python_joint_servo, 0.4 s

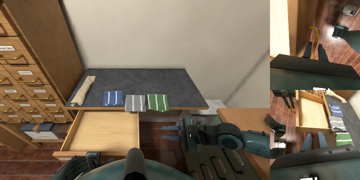R joints 29 75 -65 133 69 -22 -55, 337 -128 934, 34 74 -57, 85 1 52, 24. L joints -10 40 -45 132 7 -87 -34, 248 169 782, 26 0 -97, -97 0 -26, 22. Torso joints 445. Base. Head 0 42. Camera 112 0 1380, 74 0 -67, 0 -100 0
right.servo_j([0.511, 1.303, -1.132, 2.326, 1.201, -0.376, -0.965])
right.gripper.move(0.024)
left.servo_j([-0.167, 0.690, -0.783, 2.306, 0.117, -1.519, -0.588])
left.gripper.move(0.022)
torso.move(0.445)
base.move(0.000, 0.000, 0.000)
head.move(0.001, 0.735)

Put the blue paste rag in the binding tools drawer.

right.servo_j([0.503, 1.299, -1.122, 2.330, 1.155, -0.385, -0.923])
left.servo_j([-0.160, 0.693, -0.778, 2.324, 0.137, -1.542, -0.594])
